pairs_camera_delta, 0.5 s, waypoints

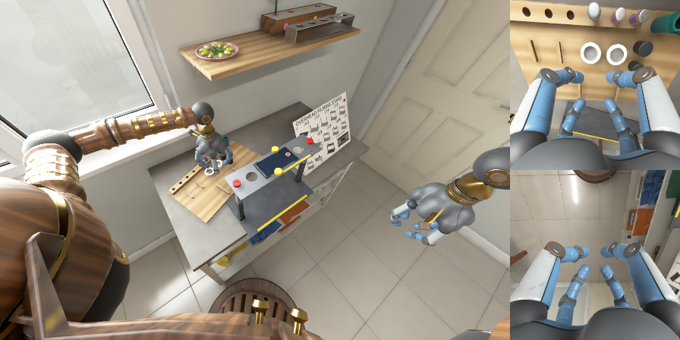R 481 169 580, 0 61 79, 19 -78 60, 38, tips 0 -29 179, 28 0 179, 0 29 178, -28 0 179. L -188 -31 895, 1 61 79, -22 -77 60, 64, tips 0 42 179, 41 -1 179, 0 -42 179, -42 0 179. Base. Camera 812, 0 -61 -79

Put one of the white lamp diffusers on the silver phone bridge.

R: position x=+0 y=+0 z=+0 grip=+1 thumb thumb_x=+0 thumb_y=+0 thumb_z=+0 index index_x=+1 index_y=+0 index_z=+0 middle middle_x=+0 middle_y=-1 middle_z=-1 ring ring_x=+1 ring_y=+0 ring_z=+0 | L: position x=-54 y=+22 z=+60 rotation rx=+0.0 ry=+0.5 rz=+0.5 grip=-1 thumb thumb_x=+0 thumb_y=+0 thumb_z=+0 index index_x=+0 index_y=+1 index_z=-1 middle middle_x=+0 middle_y=+0 middle_z=+0 ring ring_x=+1 ring_y=+0 ring_z=+0 | base forward=+0 left=+0 turn_left=+0.0
